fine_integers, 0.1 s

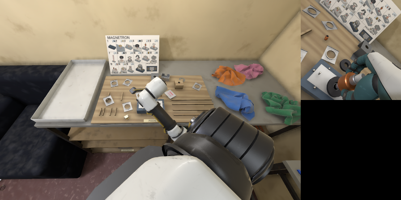R 372 -333 130, 0 -1 -100, 83 -56 0, 32, tips 16 22 124, 24 69 125, 6 69 125, -10 43 55, -22 42 50. Base. Head -41 53. Camera 47 -52 677, 45 -39 -80, -65 -76 0
37219,-33341,13035,27724,14648,-55,3161,1558,2235,12427,2409,6899,12515,602,6894,12515,-1010,4254,5544,-2188,4203,5047,0,0,0,-7102,9264

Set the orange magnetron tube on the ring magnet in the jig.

37202,-33338,12198,27732,14647,-42,1694,1630,3892,12040,2290,6068,12303,572,6128,12294,-1045,4201,5576,-2080,4121,5109,0,-1,0,-7091,9260
